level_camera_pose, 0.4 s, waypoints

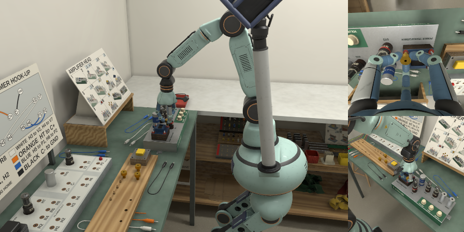R -41 687 1423, 0 100 -1, -68 -1 -73, 18, tips 0 -18 146, 15 8 146, -15 8 146. Base. Camera 1668, -1 42 91, 100 1 0
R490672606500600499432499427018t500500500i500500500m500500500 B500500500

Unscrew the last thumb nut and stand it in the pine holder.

R490670605499600500435500424004t500512495i485492492m516490491
